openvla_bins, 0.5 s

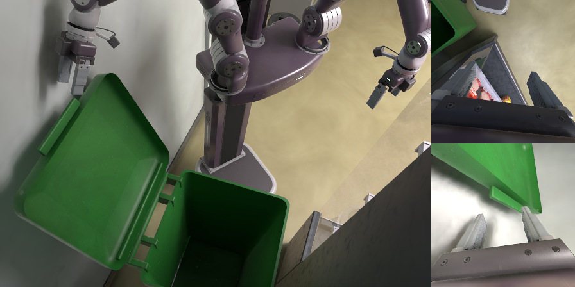R -378 -156 888, -35 85 40, 68 52 -51, 65. L 536 -148 1090, -4 53 85, 85 -43 31, 94. Camera 2113, 4 -53 -85

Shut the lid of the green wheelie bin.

128 147 146 128 128 128 176 128 128 128 128 128 128 255
